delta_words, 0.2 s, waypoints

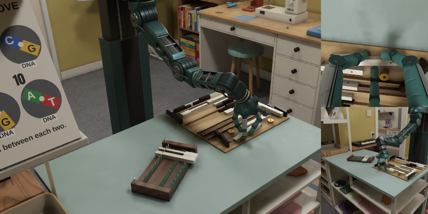R 293 803 1262, 5 100 4, -98 6 -20, 32, tips 0 -24 152, 21 12 153, -21 12 152. Base. Camera 836, -3 47 88, 100 6 0

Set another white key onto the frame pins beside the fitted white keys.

R down 4 open 1t500500500i500500500m500500500
